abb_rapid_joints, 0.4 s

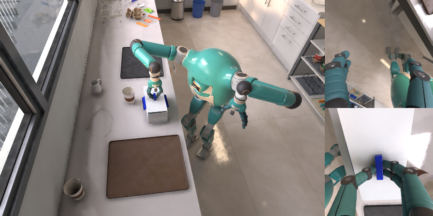R joints 120 79 -72 122 107 -92 113, 431 -192 966, 4 0 -100, 74 -67 3, 10, tips 0 -13 145, 12 14 146, -12 15 146. L joints 127 104 -67 121 -58 108 -38, 362 325 1064, 0 0 -100, 0 -100 0, 126, tips 0 75 145, 12 -74 147, -12 -74 147. Torso joints 384. Base. Camera 1205 513 2025, -51 -42 -75, -64 77 0
T_ROB_R: MoveAbsJ [119.8,78.6,-71.7,121.6,106.8,-92.4,112.9], vmax, fine, tool0;
T_ROB_R: g_MoveTo 10.2;
T_ROB_R: Set_thumb [0.0,-12.9,144.7];
T_ROB_R: Set_index [11.5,14.2,146.0];
T_ROB_R: Set_middle [-11.5,14.5,145.7];
T_ROB_L: MoveAbsJ [127.3,104.1,-66.6,121.0,-58.3,107.5,-38.2], vmax, fine, tool0;
T_ROB_L: g_MoveTo 126.1;
T_ROB_L: Set_thumb [0.0,75.1,145.4];
T_ROB_L: Set_index [11.5,-74.1,146.5];
T_ROB_L: Set_middle [-11.5,-74.1,146.5];
Set_torso [383.8];
Set_base [0.0,0.0,0.0];

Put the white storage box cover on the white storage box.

T_ROB_R: MoveAbsJ [120.6,78.9,-72.9,122.5,107.1,-91.7,113.5], vmax, fine, tool0;
T_ROB_R: g_MoveTo 0.0;
T_ROB_R: Set_thumb [0.0,5.7,135.1];
T_ROB_R: Set_index [11.5,-2.3,139.4];
T_ROB_R: Set_middle [-11.5,-1.0,139.6];
T_ROB_L: MoveAbsJ [127.1,104.1,-66.7,121.2,-58.4,107.3,-38.2], vmax, fine, tool0;
Set_torso [385.1];
